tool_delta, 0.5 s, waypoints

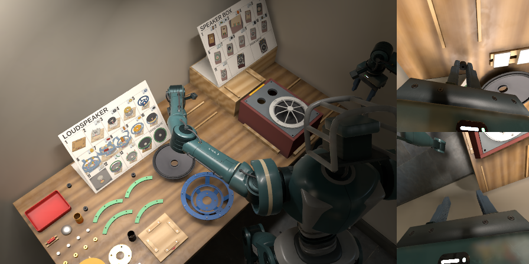R 638 1116 999, 1 100 -1, -55 1 83, 62. L -90 1378 1053, 1 100 1, 35 0 -94, 16. Base. Camera 1430, 0 81 59, 100 0 0

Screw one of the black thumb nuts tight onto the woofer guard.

R500500500500500500501 L520506394500500500484 B500500500
